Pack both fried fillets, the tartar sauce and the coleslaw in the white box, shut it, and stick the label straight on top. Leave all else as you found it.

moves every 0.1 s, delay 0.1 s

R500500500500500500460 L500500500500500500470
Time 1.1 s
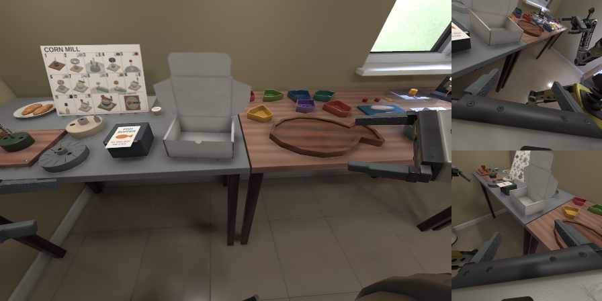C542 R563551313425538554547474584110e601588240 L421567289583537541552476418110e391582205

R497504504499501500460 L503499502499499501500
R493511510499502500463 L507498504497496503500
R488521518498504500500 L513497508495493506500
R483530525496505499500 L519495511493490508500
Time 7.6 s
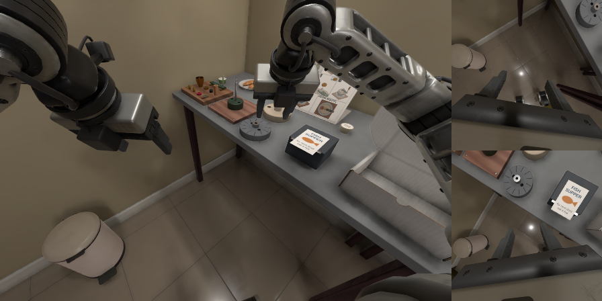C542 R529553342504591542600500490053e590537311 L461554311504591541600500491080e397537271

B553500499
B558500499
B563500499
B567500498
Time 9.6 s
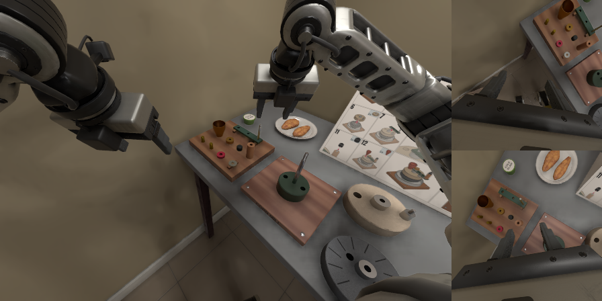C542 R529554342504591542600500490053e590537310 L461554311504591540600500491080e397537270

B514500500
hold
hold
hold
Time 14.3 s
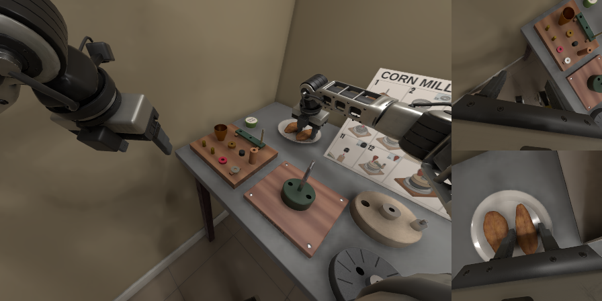C542 R581600384528594521560500420031e594545307 L461554311504591541600500491080e397537271

hold
R500500500
R500495500
R500486500
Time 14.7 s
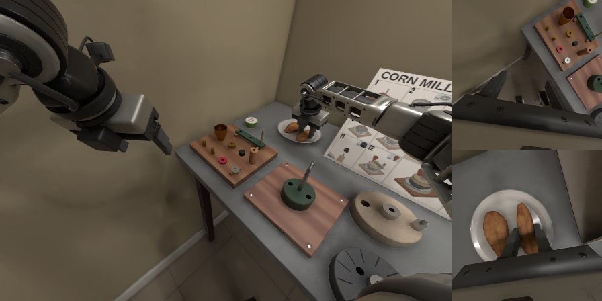C542 R581599384528594520560500420030e595544307 L461554311504591541600500491080e397537270

R500475500
R499467499
R494464495500499500500
R486464489500497500500
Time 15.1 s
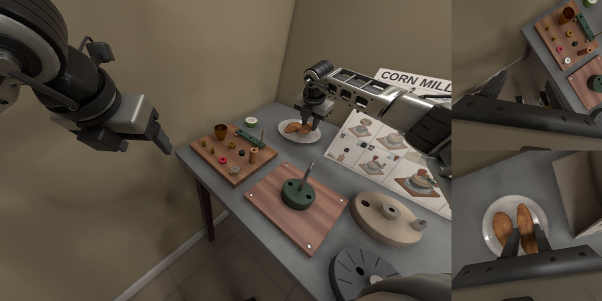C542 R580587383527594521561500421030e596540307 L461554311504591541600500491080e397537270

R477468481500495500500
R469475474500493500500
R464479471500492500500e505493497
R463480470499492500500e502493499
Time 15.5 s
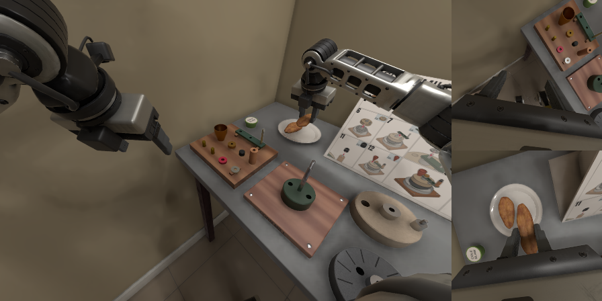C542 R565573372525594524569500428030e598537305 L461554311504591541600500491080e397537270

R463480470499492500500e498494502
R462480470499492500500e494494505
R462480470500492500500e493489506
R462480469500492501500e493481505 Le500501500
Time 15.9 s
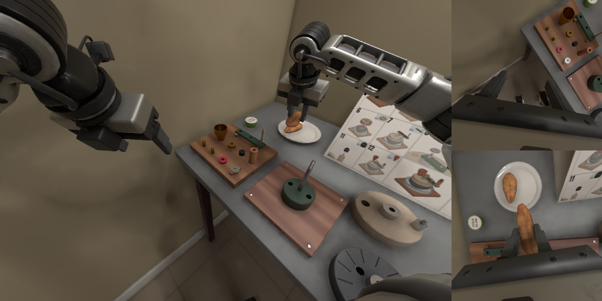C542 R552566360522594527577500436030e597533306 L461554311504591541600500491080e397537271

R463480470499492501500e492475505
R464481471499492500500e488471506
R468483474499493500500e488473505
R475486479500495500500e490477503
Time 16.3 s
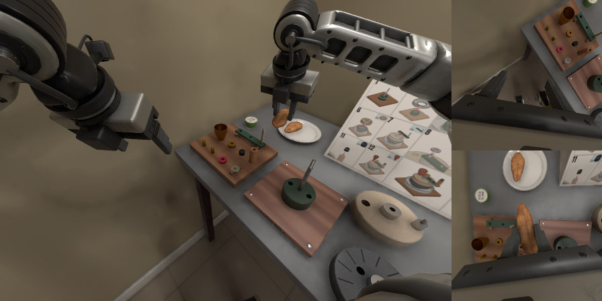C542 R537557348519594529583500445030e593522309 L461554311504591541600500491080e397537271

R484491486500497500500e492484502
R490495493e495489501
R495498497499499501500e497493500
hold
